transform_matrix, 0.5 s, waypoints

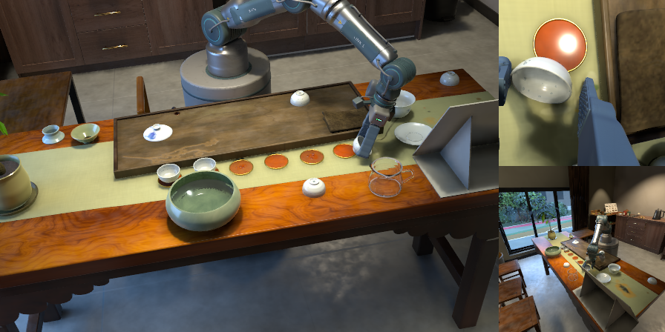R 645 133 -1, -26 -21 -94, -75 66 6, 82. Base. Camera 1690 -800 977, -70 36 -61, 50 86 -6
matrix: -0.605 -0.752 -0.263 0.645 -0.724 0.656 -0.211 0.133 0.331 0.063 -0.941 -0.001; gripper: 0.082
base: 0.000 0.000 0.000

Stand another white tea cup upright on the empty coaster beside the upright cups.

matrix: -0.608 -0.726 -0.321 0.655 -0.689 0.683 -0.240 0.127 0.394 0.076 -0.916 -0.001
